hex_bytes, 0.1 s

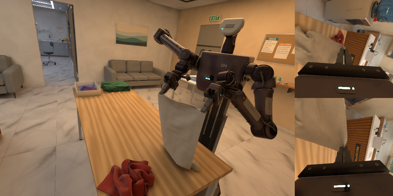R 113 260 768, -54 67 -50, -49 -74 -46, 4. L 289 260 581, -55 67 -50, -49 -74 -45, 4. Base. Camera 1423, 4 36 93, 99 -11 0

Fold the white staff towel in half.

7F98647827A2805803FFF8098747947AF7F07EDFD5800800800
